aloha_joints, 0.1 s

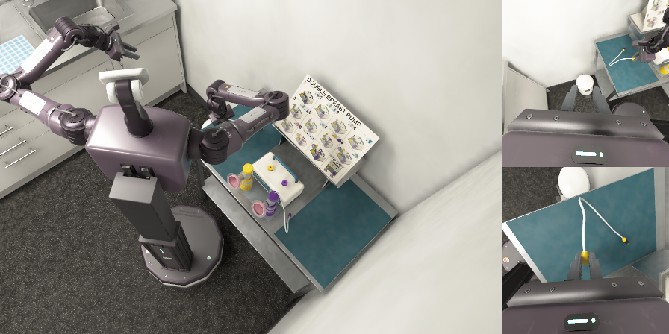R joints 83 44 -109 111 -74 -27 -57, 435 -208 154, 20 -17 -97, 53 -81 25, 13. L joints 82 72 -61 114 -67 14 -105, 522 192 456, 41 -56 -72, -87 -48 -12, 29. Torso joints 925. Base. Camera -473 -345 1553, 44 -1 -90, 12 -99 7
[1.430, 1.253, -1.056, 1.994, -1.168, 0.238, -1.833, 0.26, 1.456, 0.768, -1.896, 1.935, -1.291, -0.473, -0.993, 0.12, 0.925, 0.000, 0.000, 0.000]

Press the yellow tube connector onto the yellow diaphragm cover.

[1.431, 1.252, -1.055, 1.993, -1.169, 0.240, -1.833, 0.26, 1.461, 0.708, -1.893, 1.898, -1.294, -0.466, -0.994, 0.06, 0.924, -0.004, -0.004, -0.025]
